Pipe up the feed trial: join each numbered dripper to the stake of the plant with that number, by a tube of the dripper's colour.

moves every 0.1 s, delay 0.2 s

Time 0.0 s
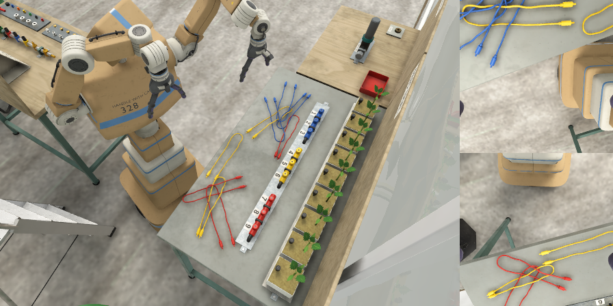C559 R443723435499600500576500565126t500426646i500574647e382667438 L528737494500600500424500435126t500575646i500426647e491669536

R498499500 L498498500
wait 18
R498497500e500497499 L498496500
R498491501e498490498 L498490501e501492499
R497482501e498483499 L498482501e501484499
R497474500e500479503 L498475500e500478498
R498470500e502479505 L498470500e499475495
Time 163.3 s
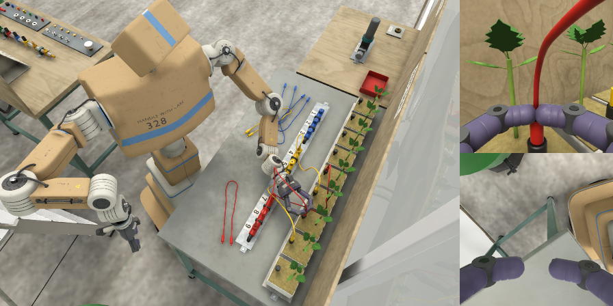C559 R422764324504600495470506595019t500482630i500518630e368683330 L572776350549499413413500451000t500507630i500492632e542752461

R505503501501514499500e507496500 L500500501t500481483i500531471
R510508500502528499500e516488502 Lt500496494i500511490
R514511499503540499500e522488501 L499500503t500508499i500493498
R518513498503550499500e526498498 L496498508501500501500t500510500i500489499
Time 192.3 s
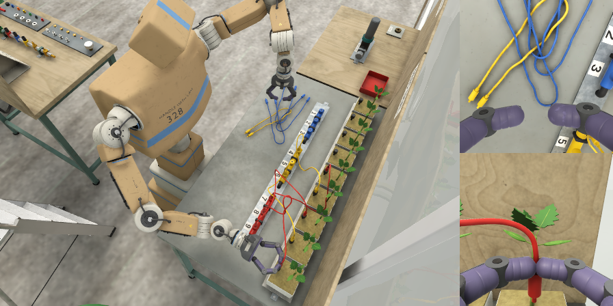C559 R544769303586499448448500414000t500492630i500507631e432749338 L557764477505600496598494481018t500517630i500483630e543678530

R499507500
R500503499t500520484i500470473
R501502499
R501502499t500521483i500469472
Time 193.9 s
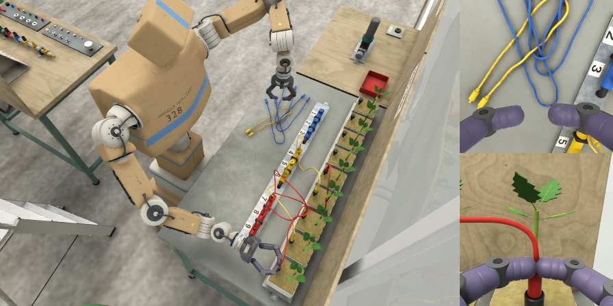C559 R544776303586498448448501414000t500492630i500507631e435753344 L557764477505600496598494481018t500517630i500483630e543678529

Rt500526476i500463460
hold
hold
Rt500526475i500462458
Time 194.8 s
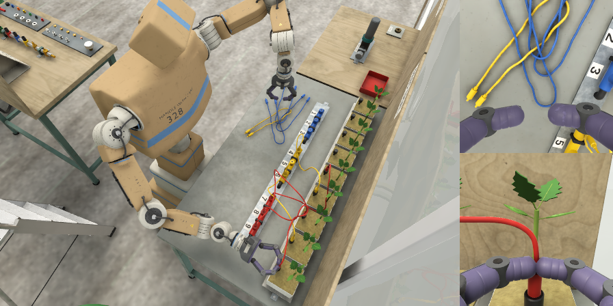C559 R544776303586499448448500414000t500492630i500507632e433753343 L557764478505600497599494486018t500517630i500483630e543678530

R489497506501500501500t500491501i500512502e491496492 L508509516499453502500
R479491507502498503500t500497500i500505501 L508509516499450502500
R466481507503495506500t500500499i500501500 L509509516499449501500
R455469505504491509500t500502500i500499500 L508509517499448501500e499508509
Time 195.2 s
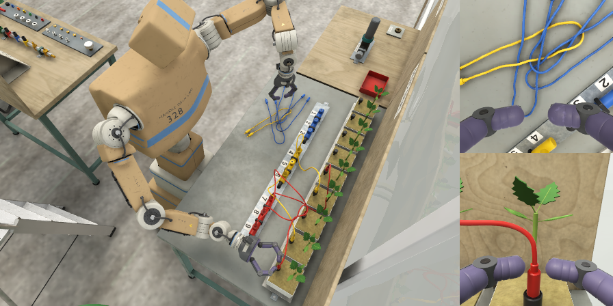C559 R542775304586499448448500414018t500482631i500517631e431752341 L560767483504600497592497538018t500517630i500483630e543682534

R449460504505487511500 L508509518499448502500
R446457506503483514500t500501500i500499500 L508509517499448502500
R447463514500480518500 L509509517500449501500
R450472518491478522500 L509509517500449501500
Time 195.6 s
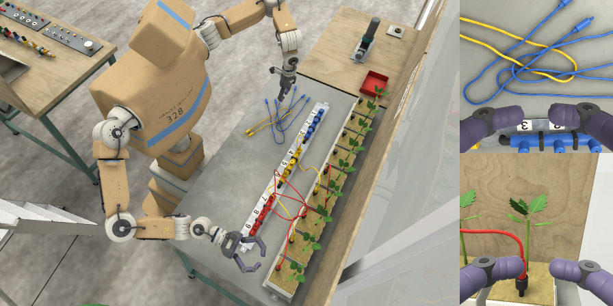C559 R526765306590512458458500409019t500482630i500518631e409740326 L564772490503600498543501590018t500517630i500483630e543686538

R457483519477474525500 L509509518500448501500e499507506
R465493517467470524500 L509509517500449501500e499506505
R472498514461467521500 L510510517500449501500e499507505
R476501512460465518500 L509510517500450501500
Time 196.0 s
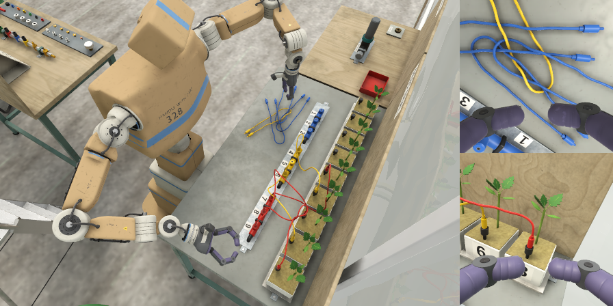C559 R507754313592534481488478403018t500483630i500517631e387716320 L568776497501600499472501596018t500517630i500483630e542690541

R479502512459463516500 L508508517500452500500
R481503512459462515500 L506507514501459500500
R482503512459462514500 L504504509501472500500
R482504511460461513500 L502502505500484500500
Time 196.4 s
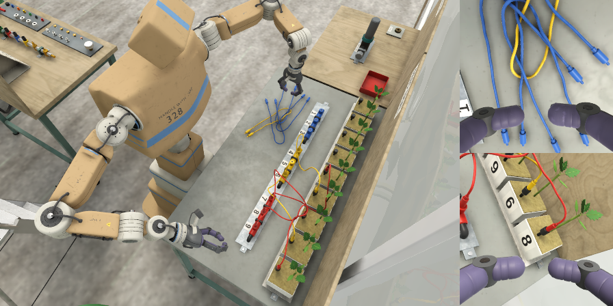C559 R496755318585552499540434436018t500483630i500517631e381709321 L572780504500600500417500555018t500517630i500483630e542693544

R483504511461461513500 L501500503500493500500
R483503511463460513500e520496493
R484503511464458514500e524495493
R484503512466457514500e528493492
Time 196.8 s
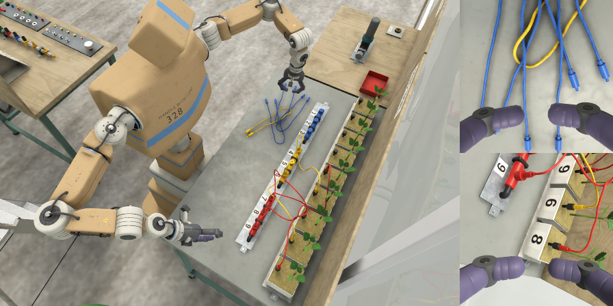C559 R489757323572569507568427507018t500483630i500517631e383708320 L573782506500600500404500529018t500517630i500483630e542695545

R485503512468456515500
R485503512470454515500e534488494 Le501501498
R485504512473454516500e534479496
R485503512475453517500e534469498
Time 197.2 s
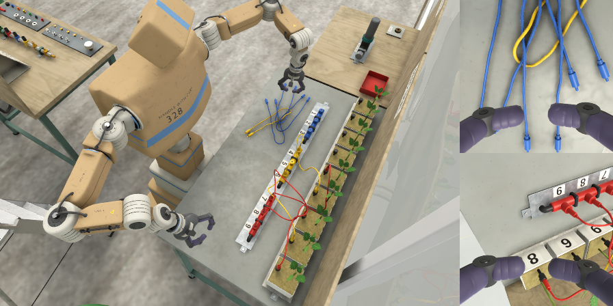C559 R482759327553585508552460575018t500483630i500517631e392705318 L573782506499600501404499529018t500517630i500483630e542695544

R485503511478452517500e537464503
R485503510482453518500e536463506
R486502510485454518500e535461509
R487502509489460516500e533465512
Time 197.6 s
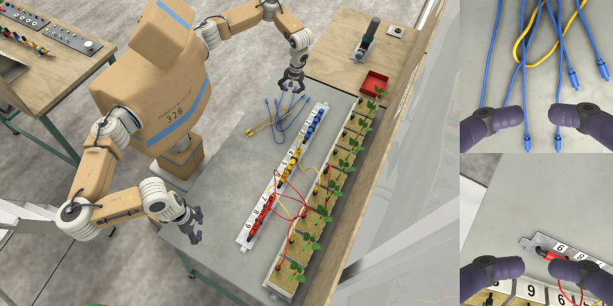C559 R477761331532595504503495600018t500483630i500517631e405694317 L573782506499600501404499529018t500517630i500483630e542695545

R491501506493473511500e523475510
R494501503497484507500e514484507
R496500501499493503500
hold
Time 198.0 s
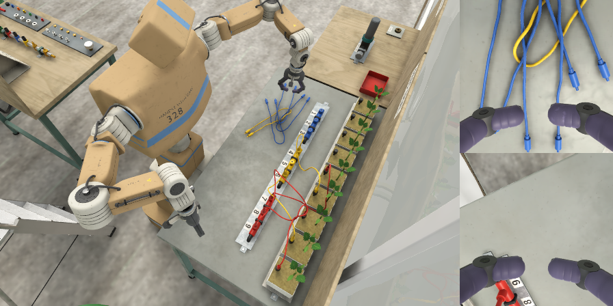C559 R471763335508600496442508581018t500483630i500517631e416681321 L573782506499600500404499530018t500517630i500483630e542695545

hold
hold
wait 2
R500499501
hold
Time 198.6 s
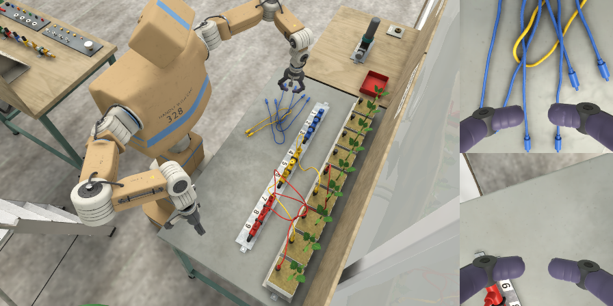C559 R470763335505600496437507578018t500483630i500517631e418679322 L573782506499600500404499530018t500517630i500483630e542695545

hold
hold
B499502500
B494510501
B487522501
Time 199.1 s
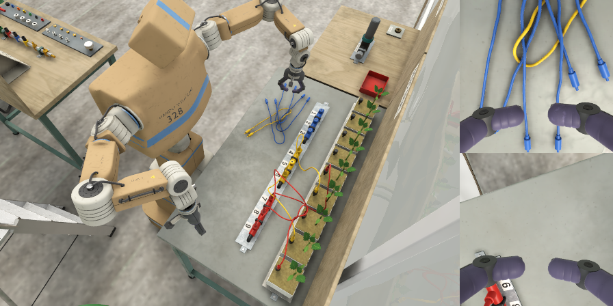C559 R470763335505600496437507578018t500483630i500517631e418679322 L573782506499600500404499530018t500517630i500483630e542695545

L499499504 B481533502
B477539502
B475543502
B476540502
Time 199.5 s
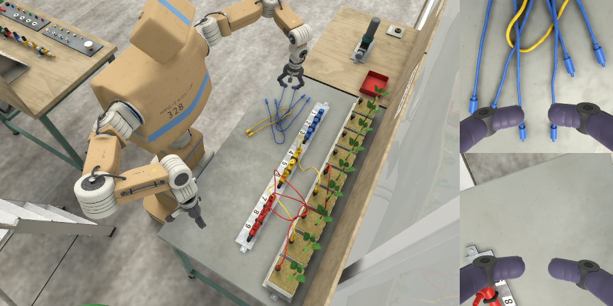C559 R471763343505600496437506578018t500483630i500517631e418679331 L573782515500600501404499529018t500517630i500483630e541695554

B480533501
B486523501
hold
hold
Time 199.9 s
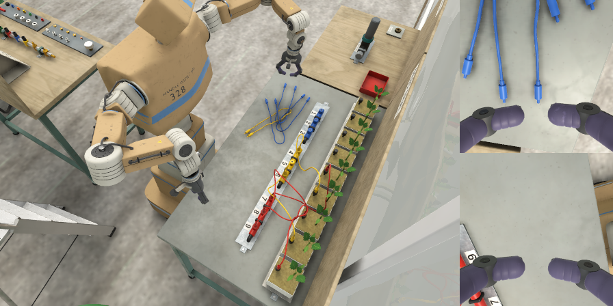C559 R472762364505600495437507577018t500483630i500517631e419679349 L573782536499600500404499529018t500517630i500483630e541695573

hold
hold
hold
hold
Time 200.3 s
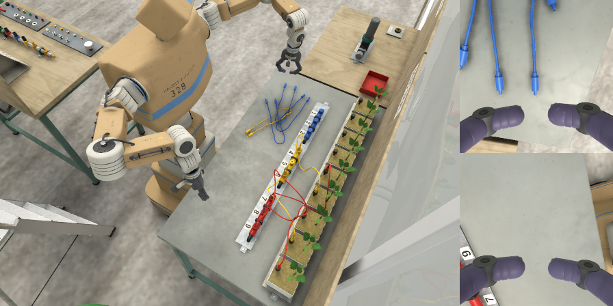C559 R472763365505600496437506577018t500483630i500517631e419679352 L573782537499600501404499529018t500517630i500483630e541695575

hold
hold
hold
hold
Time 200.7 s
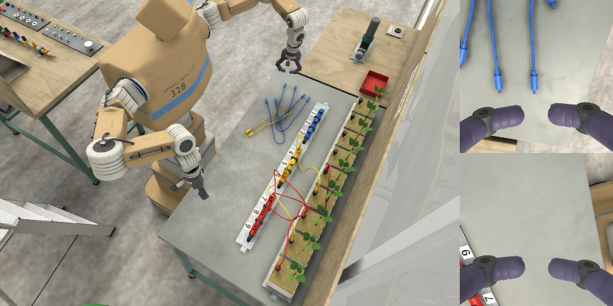C559 R472763366505600496437507577018t500483630i500517631e419679352 L573782538499600500404499529018t500517630i500483630e541695576

hold
L499506500
L499516500
L500529500
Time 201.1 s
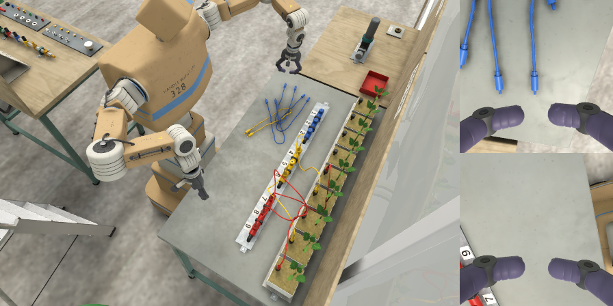C559 R472763366505600496437507577018t500483630i500517631e419679352 L573782538499600500404499529018t500517630i500483630e541695576

L500540500500501499500
L500545500
L499544500499501499500
L499535500
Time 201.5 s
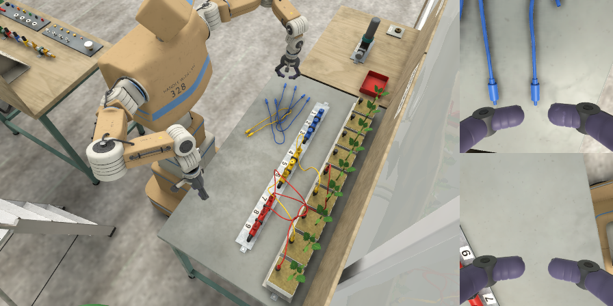C559 R472763366505600496437507577018t500483630i500517631e419679352 L574793538499600501404499529018t500517630i500483630e543700574

L499523500
L499513501
L499507500
L499503500
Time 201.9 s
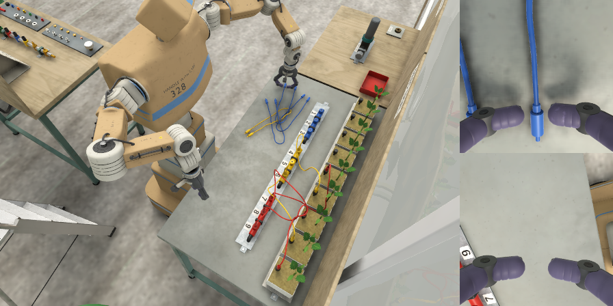C559 R472763366505600496437507577018t500483630i500517631e419679352 L574809538500600500405500530018t500517630i500483630e544707571

hold
Li500500501
hold
Lt500496501i500504501
L499500501
L499500502t500496500i500505500
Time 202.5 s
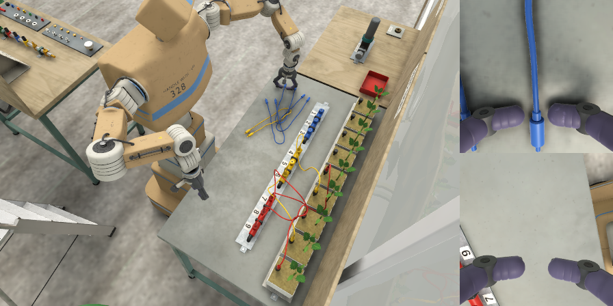C559 R472763366505600496437507577018t500483630i500517631e419679352 L574811538500600500405500530018t500517630i500483630e544708570

Lt500497500i500505500
Lt500497500i500505500
Li500504501
L499500501t500498498i500506497
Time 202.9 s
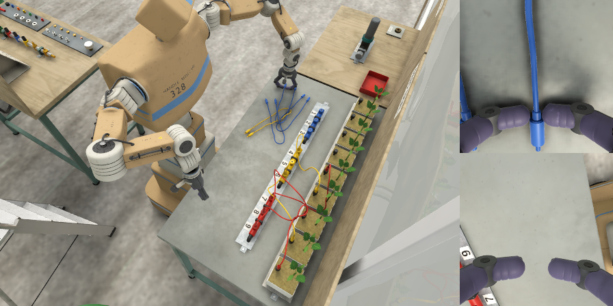C559 R472763366505600496437507577018t500483630i500517631e419679352 L574811538500600500405500530008t500512629i500488630e544708571

Lt500488491i500521485
Lt500479482i500531470
Lt500476480i500534466
Li500533468
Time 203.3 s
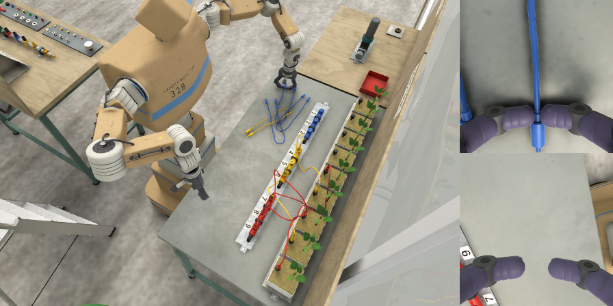C559 R472763366505600496437507577018t500483630i500517631e419679352 L574811538500600500405500530002t500510628i500492629e544708570

Lt500477482
Lt500478484i500533470
Lt500479485i500532472
Lt500481486i500530475
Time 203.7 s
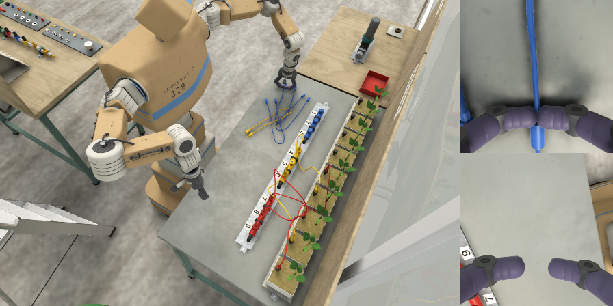C559 R472763366505600496437507577018t500483630i500517631e419679352 L574811538500600500405500530000t500508627i500493628e544708571

L499499501t500483488i500528478
L499497500t500484490i500526481e502495496
L498490500t500486491i500523484e501493499
L498481498498501500500t500488493i500520487
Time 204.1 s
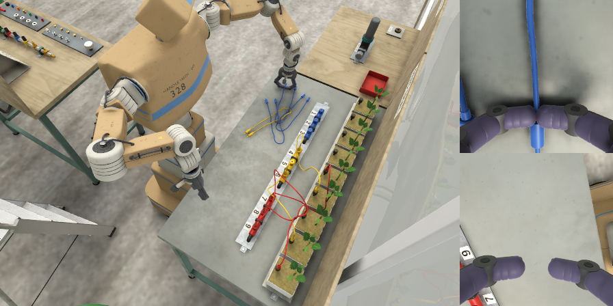C559 R472763366505600496437507577018t500483630i500517631e419679352 L574811538500600500405500530000t500508628i500493629e544708571

L498466493493504501500t500490494i500517489
L497452486488507502500t500492495i500514491
L496445478480510503500t500494497i500510494
L495444471474514503500t500497498i500506496
